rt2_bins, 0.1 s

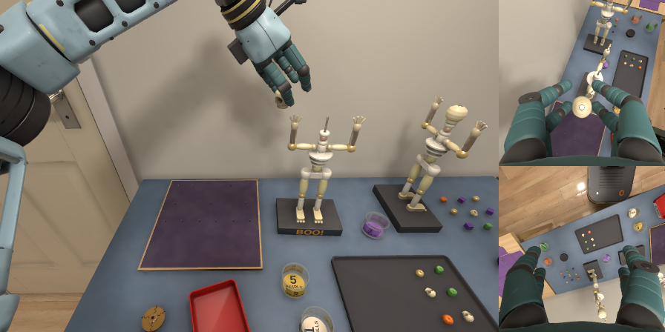R 381 -281 377, 0 0 -100, 0 100 0, 112, tips 19 -66 131, 19 66 131, -19 66 131, -19 -66 131. L 558 104 333, 36 -45 -82, -78 -62 0, 26, tips 19 21 131, 19 -21 131, -19 -22 131, -19 22 131. Base. Head 20 37. Camera 135 29 481, 75 27 -61, 34 -94 0

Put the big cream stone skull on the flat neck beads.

0 128 128 128 128 128 128 0 128 128 128 128 128 128 128 128 128 128 128 128 129 123 128 128 128 152 195 128 128 128 128 128 128 128 128 128 128 128 128 128 128 128 128 128
